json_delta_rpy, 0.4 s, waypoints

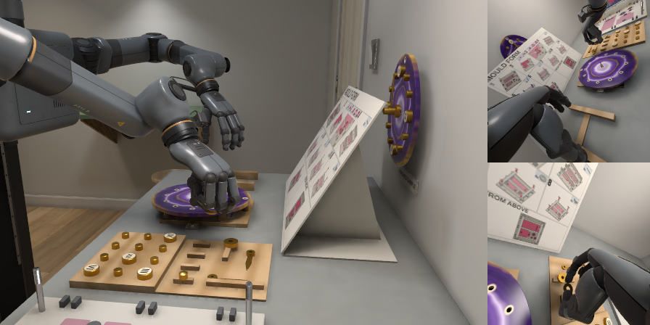R 595 -229 49, 1 -1 -100, 86 -50 1, 7, tips 17 27 108, 25 56 109, 6 44 69, -13 41 62. L 507 156 101, -1 0 -100, -80 60 0, 82, tips 17 3 124, 28 -96 124, 6 -96 125, -17 -96 121. Base. Camera 765 -876 313, -17 95 -25, 98 18 0

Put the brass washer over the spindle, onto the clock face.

{"right": {"position": {"x": -42.3, "y": 98.8, "z": 15.8}, "rotation": {"roll": 0.1, "pitch": 0.3, "yaw": 25.2}, "grip": 0.03, "thumb": {"thumb_x": 0.2, "thumb_y": 1.6, "thumb_z": -0.7}, "index": {"index_x": 0.0, "index_y": -4.5, "index_z": -2.5}, "middle": {"middle_x": 0.0, "middle_y": 0.0, "middle_z": -1.6}, "ring": {"ring_x": 0.0, "ring_y": 0.5, "ring_z": -1.5}}, "left": {"position": {"x": 0.1, "y": -0.2, "z": 0.2}, "thumb": {"thumb_x": 0.0, "thumb_y": -0.8, "thumb_z": 0.2}, "index": {"index_x": -0.1, "index_y": -0.2, "index_z": 0.0}, "middle": {"middle_x": 0.0, "middle_y": -0.2, "middle_z": 0.0}, "ring": {"ring_x": -0.1, "ring_y": 0.2, "ring_z": 0.0}}}
